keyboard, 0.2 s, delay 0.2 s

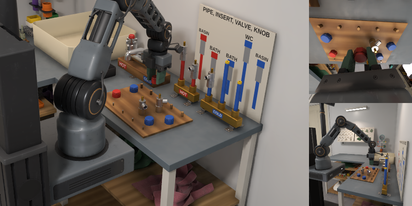R 43 784 1616, -1 100 1, 75 1 -66, 33. Base. Camera 1667, 2 48 88, 100 -5 0

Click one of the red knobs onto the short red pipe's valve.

> d41 r35 w10 e3 x12
